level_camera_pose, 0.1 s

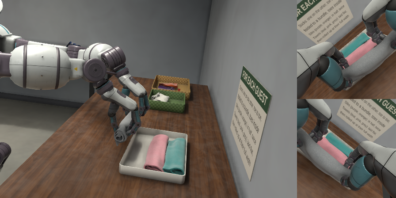R -54 466 957, 0 100 0, 100 0 -1, 25, tips 22 34 153, 30 78 155, 6 81 154. L -25 465 1119, 0 100 0, -95 0 32, 27, tips 22 -34 153, 30 -81 154, 6 -82 154. Base. Camera 1402, 3 33 94, 100 -9 0
R486616489500600500600500499025t500500500i500500500m500500500 L494616530500600500405500532027t500500500i500500500m500500500 B500500500

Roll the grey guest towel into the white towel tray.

R494618488500600499600500499023t500501500i500499499 L501618529500600500405500532027
